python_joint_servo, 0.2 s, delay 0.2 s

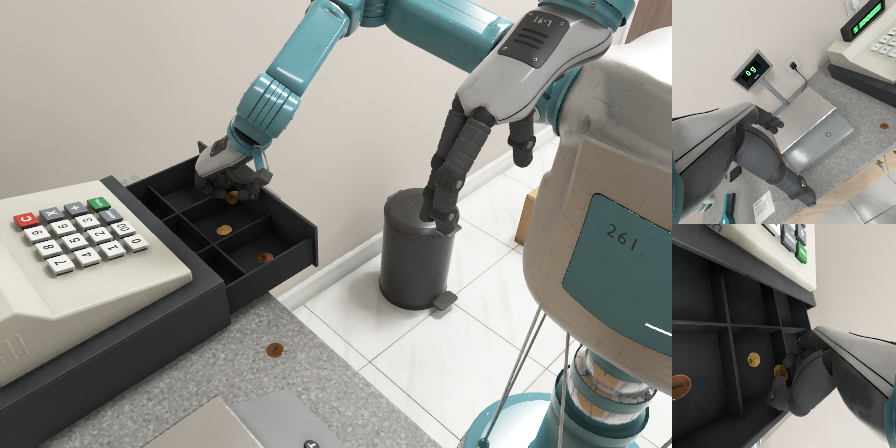R joints -21 110 16 105 68 -79 80, 430 -545 71, -27 -9 -96, 57 -82 -8, 10, tips 18 29 107, 18 63 108, 7 44 63. L joints 141 -4 -85 68 -87 97 -108, 466 -77 373, 0 0 -100, -100 0 0, 96, tips 15 12 123, 21 -106 124, 4 -106 125. Torso joints 279. Camera 814 126 652, -51 -56 -65, -74 67 0
right.servo_j([-0.365, 1.926, 0.278, 1.839, 1.193, -1.384, 1.391])
right.gripper.move(0.010)
right.move_thumb(0.018, 0.029, 0.107)
right.move_index(0.018, 0.063, 0.108)
right.move_middle(0.007, 0.044, 0.063)
left.servo_j([2.461, -0.067, -1.479, 1.183, -1.515, 1.685, -1.883])
left.gripper.move(0.096)
left.move_thumb(0.015, 0.012, 0.123)
left.move_index(0.021, -0.106, 0.124)
left.move_middle(0.004, -0.106, 0.125)
torso.move(0.279)

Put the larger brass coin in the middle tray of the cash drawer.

right.servo_j([-0.407, 1.928, 0.276, 1.844, 1.172, -1.354, 1.425])
right.gripper.move(0.000)
right.move_thumb(0.018, 0.033, 0.105)
right.move_index(0.019, 0.058, 0.106)
